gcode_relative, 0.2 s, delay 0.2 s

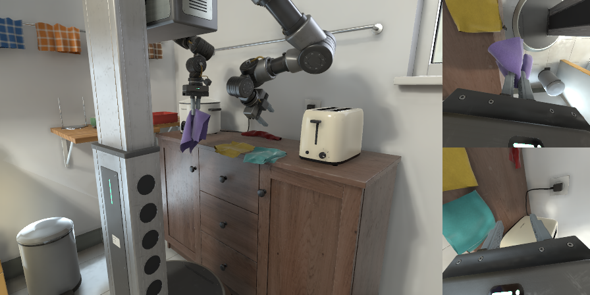R 404 -201 958, 81 -8 -58, 57 -5 82, 56. L 308 121 965, -7 0 -100, -94 34 6, 10. Base. Camera -528 -755 1080, 74 64 -23, 65 -76 -1

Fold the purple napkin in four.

T2 G91 G1 X8.3 Y-7.9 Z14.5 A-1.0 B-0.2 C-2.6 S5.4
